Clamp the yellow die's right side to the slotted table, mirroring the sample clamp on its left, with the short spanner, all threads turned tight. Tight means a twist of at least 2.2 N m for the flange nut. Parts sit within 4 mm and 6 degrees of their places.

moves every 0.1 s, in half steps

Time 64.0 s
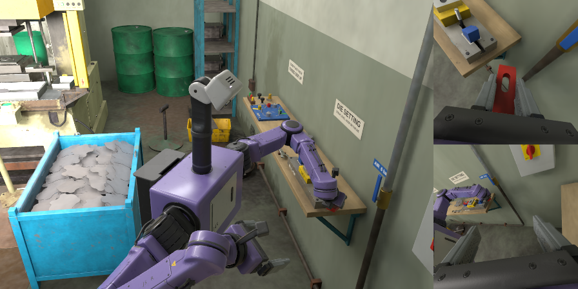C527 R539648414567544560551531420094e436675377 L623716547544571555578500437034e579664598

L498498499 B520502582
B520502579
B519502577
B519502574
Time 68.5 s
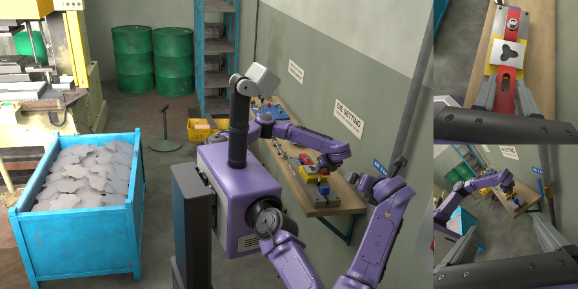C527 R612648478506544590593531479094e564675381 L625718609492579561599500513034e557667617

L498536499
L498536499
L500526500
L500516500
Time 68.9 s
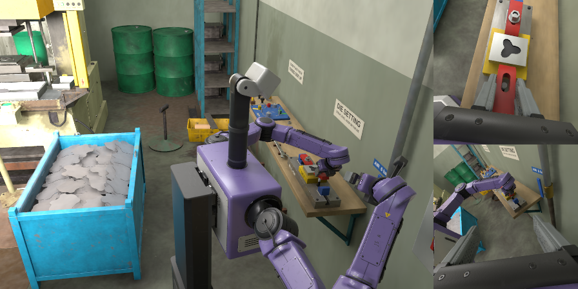C527 R612648478506544590593531479094e564675381 L625724609492579561599500513034e557670617

hold
L499500497
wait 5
L498496499
hold
hold
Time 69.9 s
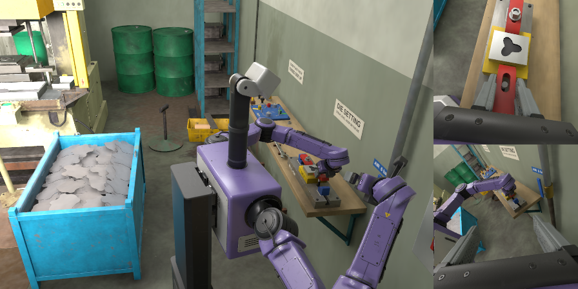C527 R612648478506544590593531479094e564675381 L625725609492579561599499513034e557671617

hold
L498500499504500502500
L498502499506500500500
L501504498510500502500
L501504498513500501500
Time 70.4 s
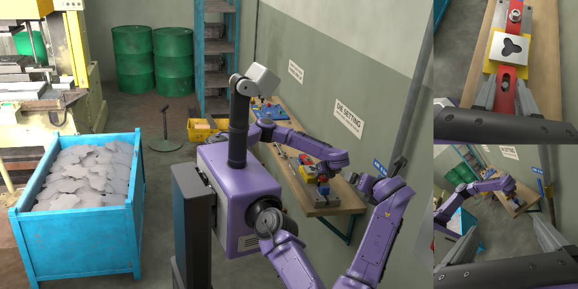C527 R612648478506544590593531479094e564675381 L625726609492577564599500513034e557671616

L502506496514500502500
L499506497514500502500
L499506497514500502500
L499506497514500502500
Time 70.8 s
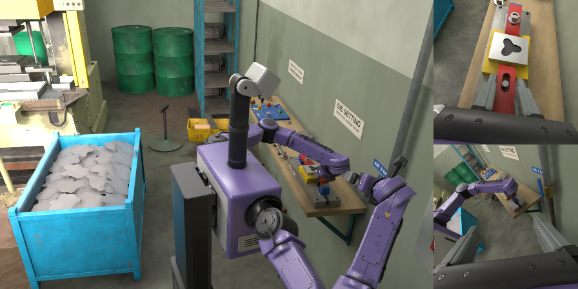C527 R612648478506544590593531479094e564675381 L625727609491571570599500513034e559670613

L499506497514500502500
L499506497514500502500
L500506496514500502500
L499506497514500502500
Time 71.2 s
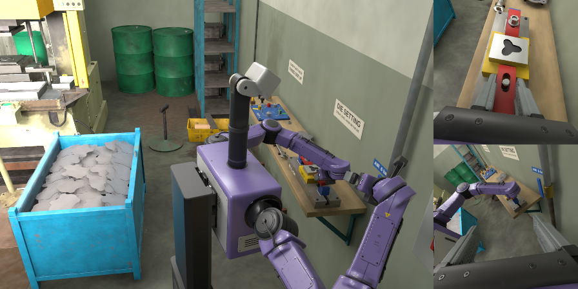C527 R612648478506544590593531479094e564675381 L625728608490565575599500513034e561670611

L501506498514500502500
L499506497514500502500
L499506497513500501500
L499504497510500502500
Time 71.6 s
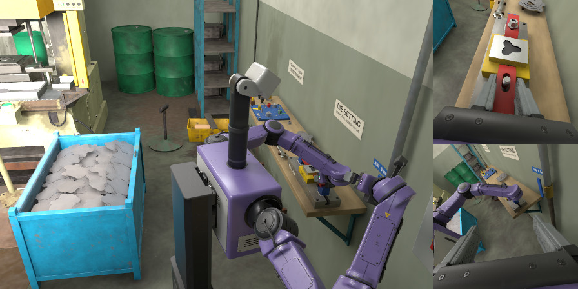C527 R612648478506544590593531479094e564675381 L625729608490558581599499513034e564670608

hold
L501502498502500501518
L500502500
hold
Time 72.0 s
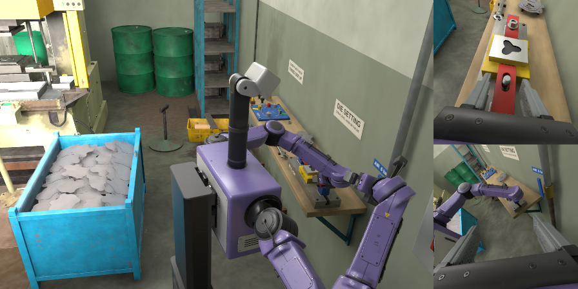C527 R612648478506544590593531479094e564675381 L625730608490557581599500513052e564670607

hold
hold
hold
L500490500
L500476500
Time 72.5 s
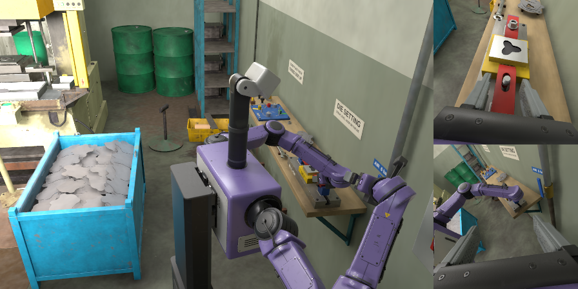C527 R612648478506544590593531479094e564676381 L625729608490557581599500513052e565670607

L496454500498500499500
L488434504496502500493
L465424507491508501500
L439426512485514500500
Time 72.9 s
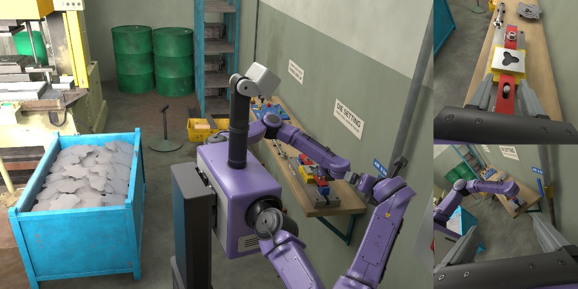C527 R612648478506544590593531479094e564675381 L622719608492560580599500511045e562664610

L411446516477520499500e404468597
L393468519472524499500e380494609
L381486521470526501500e364512606
L380494520470528501500
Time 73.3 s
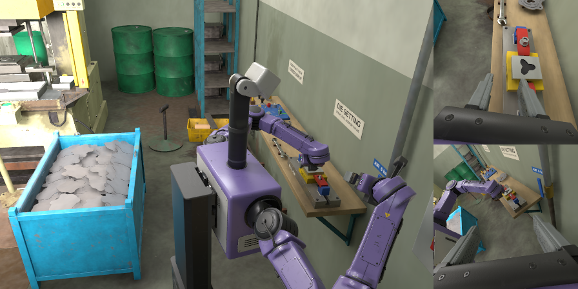C527 R612648478506544590593531479094e564676381 L605714612502571570600500497045e545660626

L387496519471526501500
L399498515473524502500
L422498511479518504500
L445500508486512503500
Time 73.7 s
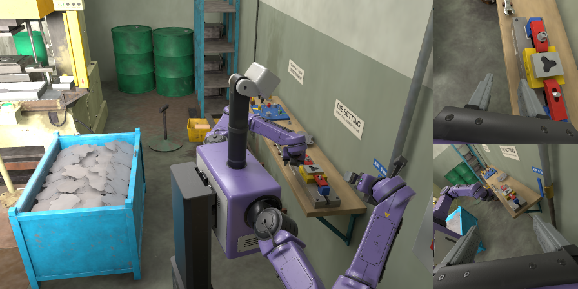C527 R612648478506544590593531479094e564676381 L590713614510580558599499484045e523664637

L471500503492506503500
L487500501
hold
hold
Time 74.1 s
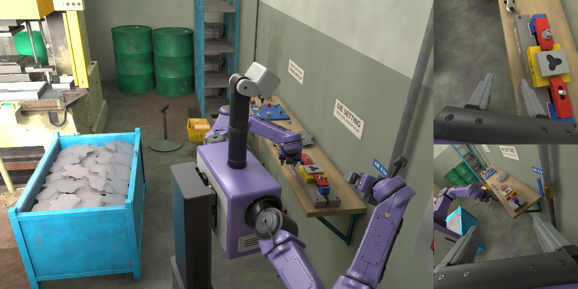C527 R612648478506544590593531479094e564676381 L587713614510582556598500482045e518665638

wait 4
L501502503
hold
hold
L500500500
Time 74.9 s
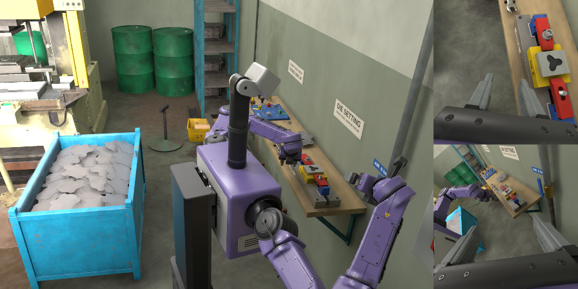C527 R612648478506544590593531479094e564675381 L587713615510582556598500482045e518665638

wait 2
B500500499
B499500495
B498500489
B498500482
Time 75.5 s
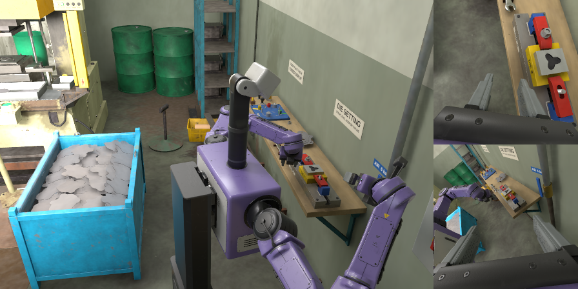C527 R611648477507544590592531477094e562675380 L589713613511582556598500480045e519665638

B497500476
B496500471
R499500497 B495500466
B494500461
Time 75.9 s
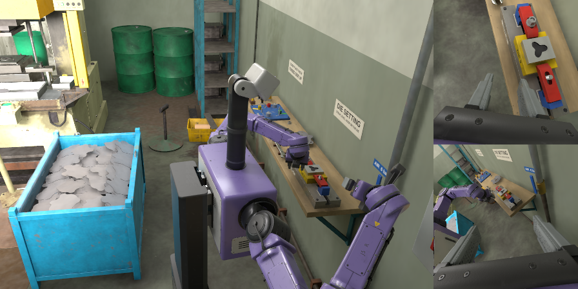C527 R607648468515544589590531470094e550676375 L596713606516582555596500472045e529665636

L501500498 B493500455
B493500450
B493500445
B492500441
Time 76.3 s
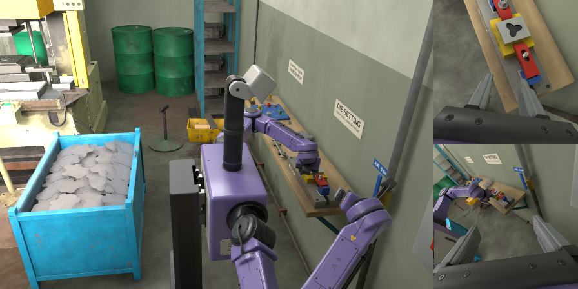C527 R598648453528544586585531457094e528676370 L607713591524582552591500459045e546665630

B491501437
B490501433
L498498499 B490501429
B489501426
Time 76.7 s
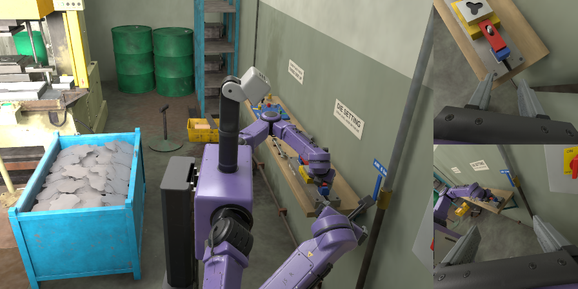C527 R582648435544544578574531441094e497676367 L619713568534582547581500442045e566665619

B489501423
R498500499 B489501421
B488501418
B488501416
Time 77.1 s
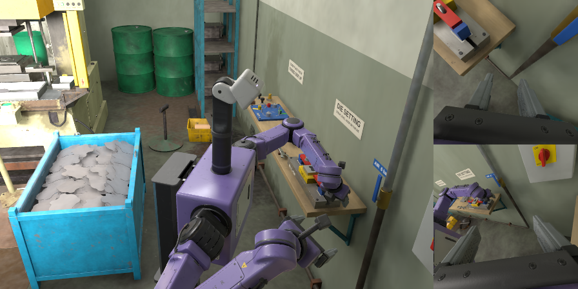C527 R559648418561544566558531425094e461676372 L626713539543582537565500424045e587665601

B488501415
B488501414
L500500500 B487501414
L500500500 B488501413
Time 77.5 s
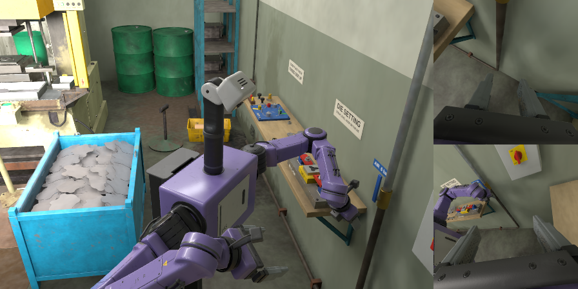C527 R531648406576544548537531413094e424676388 L626713506552582525544500410045e604665576

B488501413
B488501414
B488501415
B488501416
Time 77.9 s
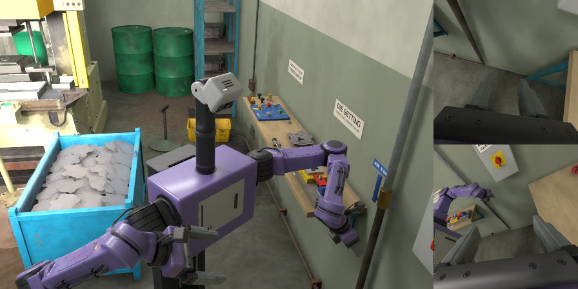C527 R500648403586544527514531406094e392676412 L618713474556582511519500402045e615665548

B488501418
B488501421
B489501423
B490501425
